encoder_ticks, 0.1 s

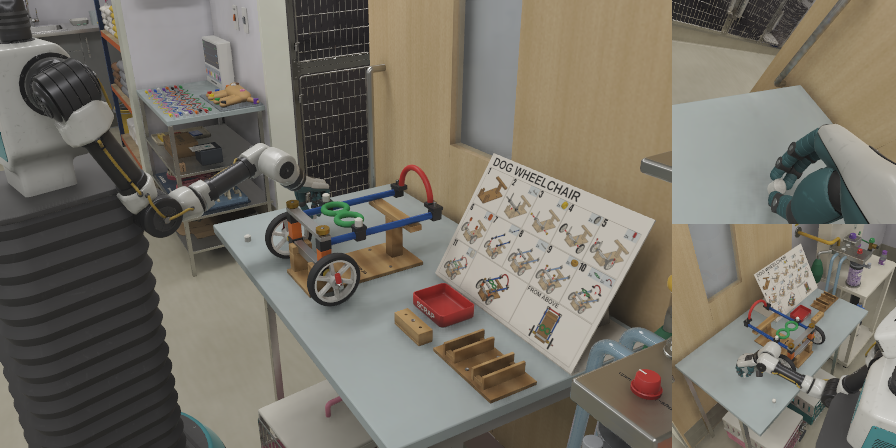R joints 19 -3 86 5 -61 -12, 577 -185 40, 14 2 -99, 97 19 14, 8, tips 15 34 124, 23 58 126, 5 57 125, -10 41 57, -21 41 52. Torso joints 436. Base. Camera -383 -1444 734, 58 70 -42, 76 -65 -5
2268,2012,3030,2107,1353,1913,8,15,34,124,23,58,126,5,57,125,-10,41,57,-21,41,52,436,0,0,2048

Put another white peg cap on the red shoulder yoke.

2276,2033,3062,2070,1339,1961,0,16,48,120,22,50,123,5,50,122,-10,42,57,-21,42,51,436,0,0,2048
